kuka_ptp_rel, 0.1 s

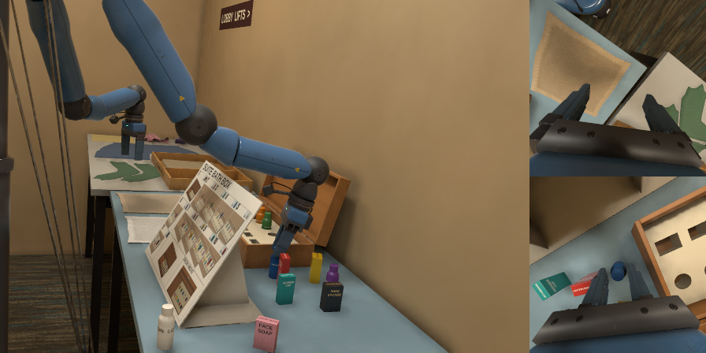R joints 27 27 52 3 -97 10, 479 -406 898, -23 18 -96, 61 79 0, 36. L joints 28 18 85 0 -102 -28, 490 430 981, 0 0 -100, 0 100 0, 94. Torso joints 845. Base. Camera -420 -1286 1344, 67 72 -20, 74 -66 11

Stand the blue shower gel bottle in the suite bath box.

R: PTP_REL {A1 0.01, A2 0.15, A3 -0.14, A4 0.00, A5 -0.02, A6 -0.01}
R: GRIP(32.1)
